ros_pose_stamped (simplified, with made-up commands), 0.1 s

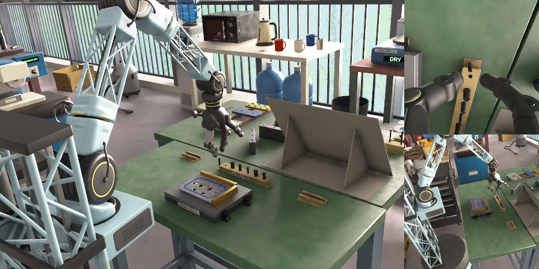R 695 6 88, 4 0 -100, 100 0 4, 23, tips 0 -24 176, 30 123 158, 0 22 178, -30 124 157. Camera -524 -843 767, 74 56 -38, 57 -82 -9
pose: {position: {x: 0.6948, y: 0.0060, z: 0.0880}, orientation: {x: 0.708, y: 0.706, z: 0.014, w: 0.017}}
gripper: {position: 0.0231}
thumb: {thumb_x: 0.0000, thumb_y: -0.0241, thumb_z: 0.1756}
index: {index_x: 0.0303, index_y: 0.1234, index_z: 0.1582}
middle: {middle_x: 0.0000, middle_y: 0.0224, middle_z: 0.1782}
ring: {ring_x: -0.0303, ring_y: 0.1242, ring_z: 0.1568}

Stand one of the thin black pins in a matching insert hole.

pose: {position: {x: 0.6939, y: 0.0060, z: 0.0778}, orientation: {x: 0.711, y: 0.703, z: 0.016, w: 0.014}}
gripper: {position: 0.0223}
thumb: {thumb_x: 0.0000, thumb_y: -0.0241, thumb_z: 0.1764}
index: {index_x: 0.0303, index_y: 0.1250, index_z: 0.1567}
middle: {middle_x: 0.0000, middle_y: 0.0218, middle_z: 0.1776}
ring: {ring_x: -0.0303, ring_y: 0.1235, ring_z: 0.1575}
